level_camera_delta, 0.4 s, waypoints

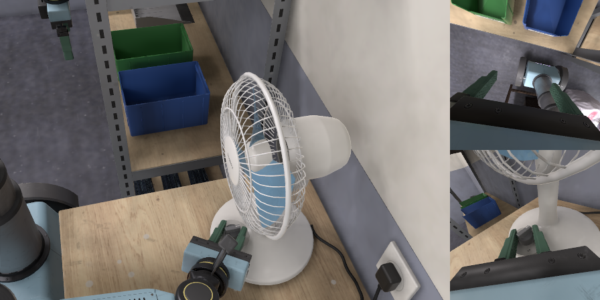R 57 785 485, 31 33 89, 94 -1 -33, 31. L -359 733 995, 0 100 0, 28 0 -96, 110. Camera 837, 4 75 66, 100 -6 0

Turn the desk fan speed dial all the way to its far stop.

R500501499500525500495 L500500500
